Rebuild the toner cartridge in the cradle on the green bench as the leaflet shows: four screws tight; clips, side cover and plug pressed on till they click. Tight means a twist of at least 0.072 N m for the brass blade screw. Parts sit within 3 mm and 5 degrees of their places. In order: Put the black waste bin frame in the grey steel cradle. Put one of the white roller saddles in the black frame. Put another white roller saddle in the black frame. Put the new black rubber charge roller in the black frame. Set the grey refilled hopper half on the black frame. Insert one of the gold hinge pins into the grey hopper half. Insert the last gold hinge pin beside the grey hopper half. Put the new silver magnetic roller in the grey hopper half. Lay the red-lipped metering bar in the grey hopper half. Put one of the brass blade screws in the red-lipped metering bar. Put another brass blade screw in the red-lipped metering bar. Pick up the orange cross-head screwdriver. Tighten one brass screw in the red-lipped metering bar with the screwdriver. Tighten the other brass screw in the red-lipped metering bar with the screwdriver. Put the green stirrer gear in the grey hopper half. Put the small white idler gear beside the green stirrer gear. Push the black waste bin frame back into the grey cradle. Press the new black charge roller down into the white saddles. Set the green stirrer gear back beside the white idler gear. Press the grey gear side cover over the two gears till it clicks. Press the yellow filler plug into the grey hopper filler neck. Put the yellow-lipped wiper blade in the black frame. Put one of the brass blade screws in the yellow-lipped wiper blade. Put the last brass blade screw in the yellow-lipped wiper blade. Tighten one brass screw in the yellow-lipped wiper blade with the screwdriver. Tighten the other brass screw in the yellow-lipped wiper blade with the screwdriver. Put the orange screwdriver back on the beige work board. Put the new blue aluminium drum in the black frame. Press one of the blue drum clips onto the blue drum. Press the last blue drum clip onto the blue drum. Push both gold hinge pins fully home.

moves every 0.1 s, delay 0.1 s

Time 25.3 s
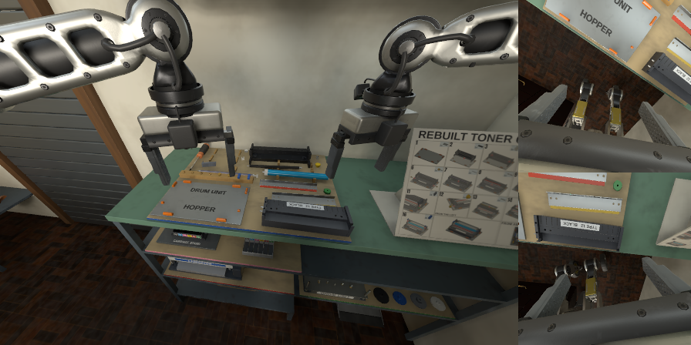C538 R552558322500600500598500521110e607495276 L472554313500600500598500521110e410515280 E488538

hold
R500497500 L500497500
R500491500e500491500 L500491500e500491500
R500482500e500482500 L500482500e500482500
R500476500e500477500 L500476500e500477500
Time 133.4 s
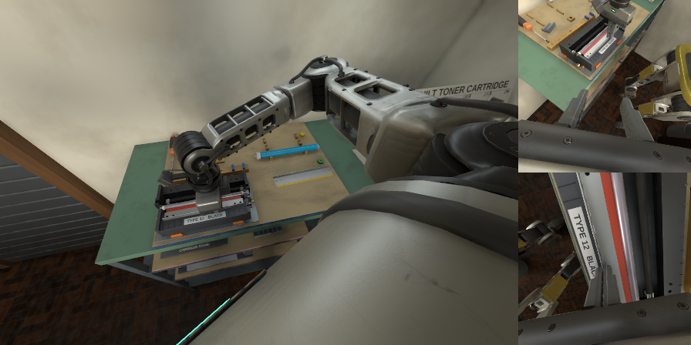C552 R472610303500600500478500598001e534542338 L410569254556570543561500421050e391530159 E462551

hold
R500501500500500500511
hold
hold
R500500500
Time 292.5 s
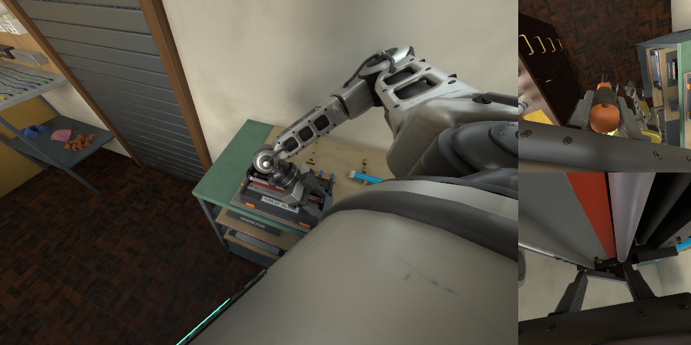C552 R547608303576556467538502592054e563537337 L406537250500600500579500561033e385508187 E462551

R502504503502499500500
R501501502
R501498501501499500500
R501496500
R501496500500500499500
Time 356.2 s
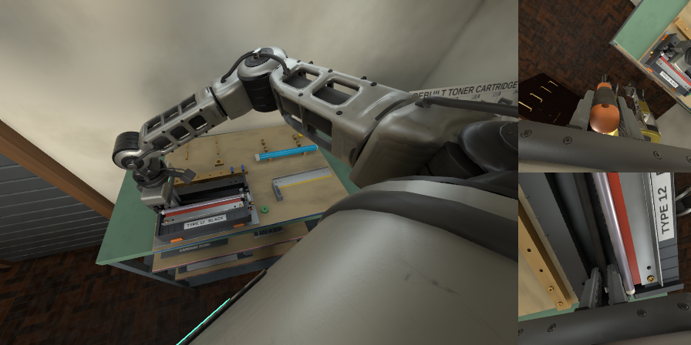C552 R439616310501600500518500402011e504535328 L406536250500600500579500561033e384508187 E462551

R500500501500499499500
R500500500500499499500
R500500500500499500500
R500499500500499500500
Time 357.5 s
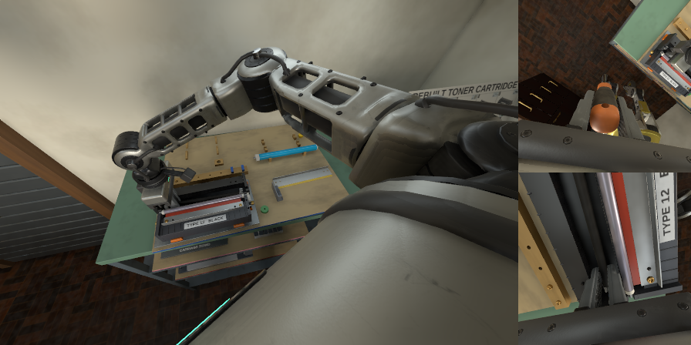C552 R439616310501600500521500402011e504535328 L406536250500600500579500561033e384508187 E462551

hold
R500500500500500500500
R500500500500501500500
hold
R500499500500502500500
hold
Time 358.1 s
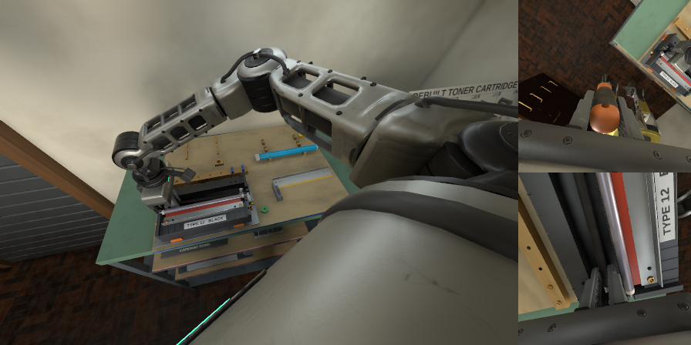C552 R439616310501600500520500402011e504535328 L406536250500600500579500561033e384508187 E462551

hold
hold
hold
R501500499500500498500
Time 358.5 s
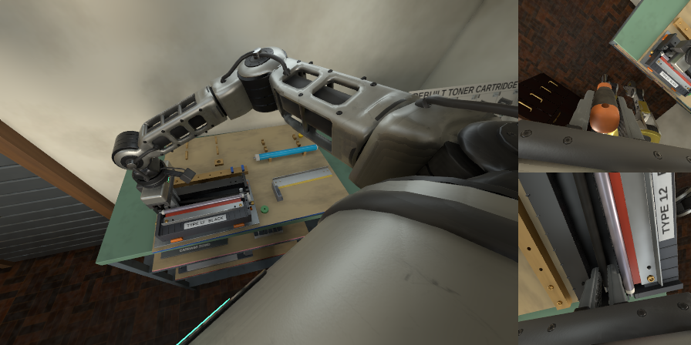C552 R439615310501600500519500402011e504535328 L406536250500600500579500561033e384508187 E462551

hold
R501500499500500498500
R501499500500500497500
hold
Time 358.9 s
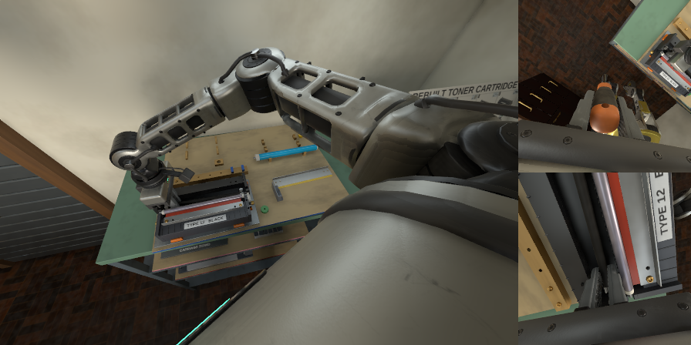C552 R440615310505600500519499402011e502535327 L406536250500600500579500561033e384508187 E462551

R500499500501499498500
R500500501501498499500
R499500501500497499500
R500500501500497500500
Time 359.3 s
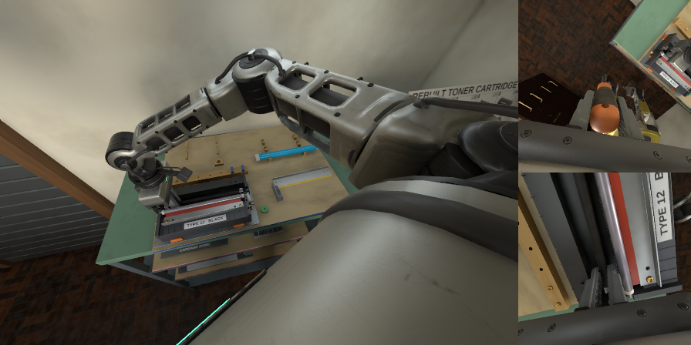C552 R439615310506600501521500402011e501535327 L406536250500600500579500561033e384508187 E462551

R500500500500498500500
R500500500500498500500
hold
R500500500500499501500
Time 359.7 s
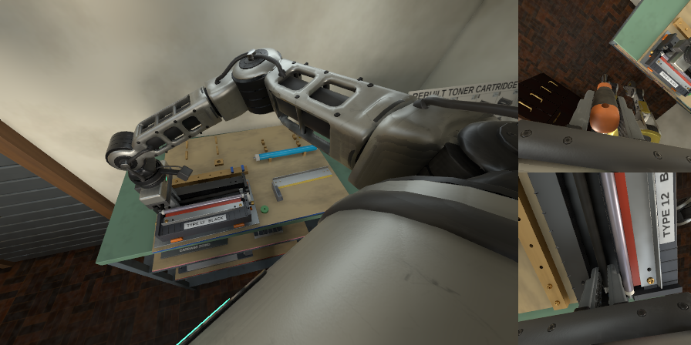C552 R439615310506600501524499403011e502535327 L406536250500600500579500561033e384508187 E462551

hold
R500499501500500500500
hold
hold
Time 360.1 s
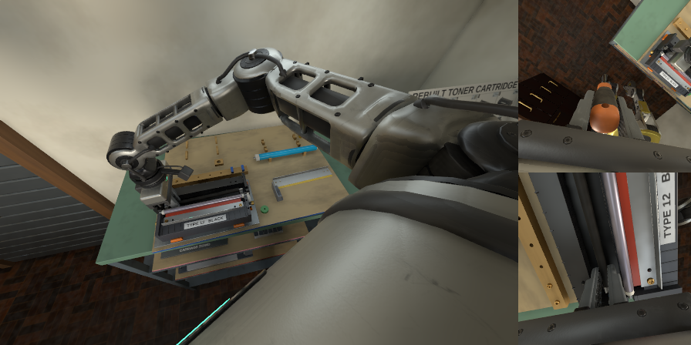C552 R439615310505600501524500403011e502535327 L406536250500600500579500561033e384508187 E462551

R500500500
R500501500500500501500
hold
R500500500500500501500
R500500500500500501500
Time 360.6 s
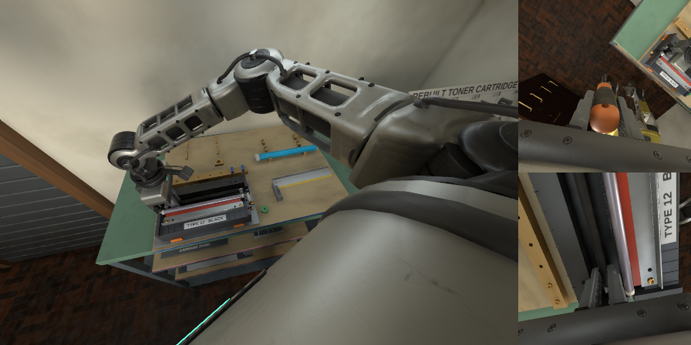C552 R439615310504600501524500403011e502535327 L406536250500600500579500561033e384508187 E462551

R500500500500500501500
R500500500499500501500
hold
hold
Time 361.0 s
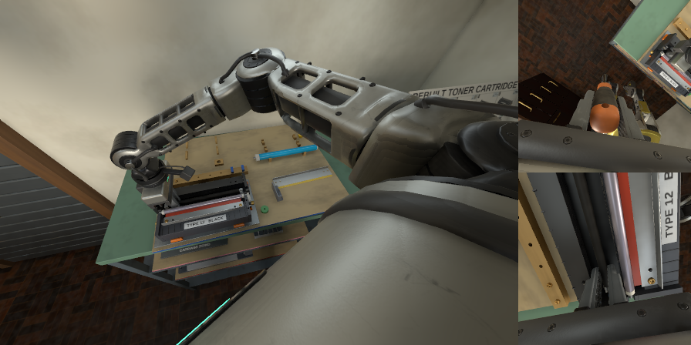C552 R439616310502600500524499403011e503536328 L406536250500600500579500561033e384508187 E462551

hold
R500500500501501501500
hold
R501500500
hold
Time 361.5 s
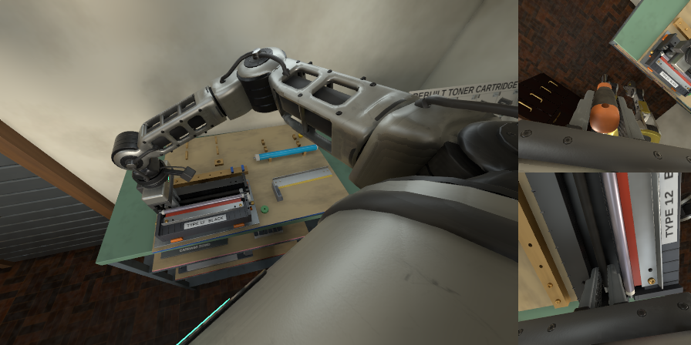C552 R439616310502600501524500403011e503535328 L406536250500600500579500561033e384508187 E462551

R500501499
hold
hold
R500500500
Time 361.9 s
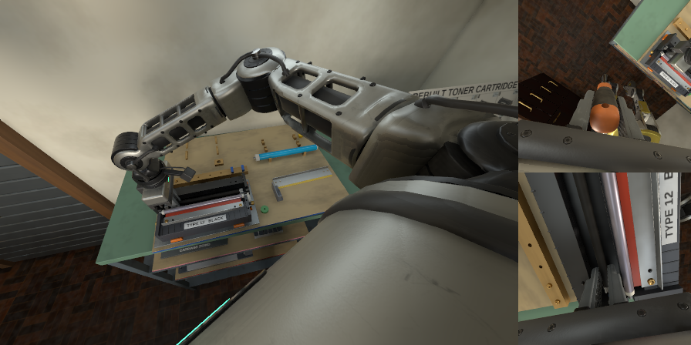C552 R439616310502600501524501403011e503535328 L406536250500600500579500561033e384508187 E462551

R500500500499501501510
R500500500500501501505
R500500500500500500500
R500500500
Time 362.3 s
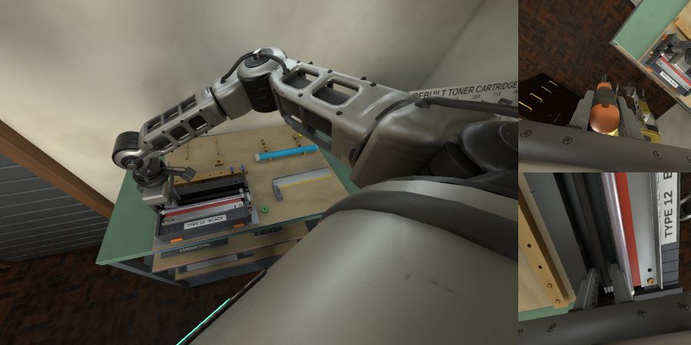C552 R439616310501600501523501403016e504535328 L406536250500600500579500561033e384508187 E462551

hold
hold
R500491500
R501482500
